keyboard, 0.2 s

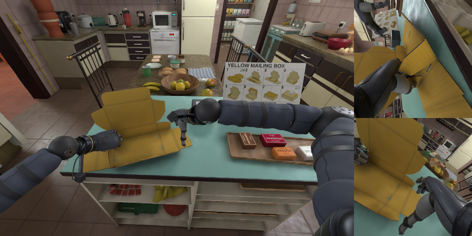R -1 430 436, -20 98 4, -36 -11 93, 96, tips 16 -26 117, 17 117 118, 4 76 110, -13 88 114, -28 101 102. L -281 509 427, -20 76 62, -95 1 -33, 0, tips 12 -41 123, 18 -53 125, 4 -53 123, -12 -54 120, -29 -51 109. Base. Head -19 40. Camera 536, 0 64 77, 100 0 0

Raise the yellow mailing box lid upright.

R> x24 thumb 1 4 2 index 0 -3 1 middle 1 -8 -15 ring 1 -14 -29 little 3 -27 -34
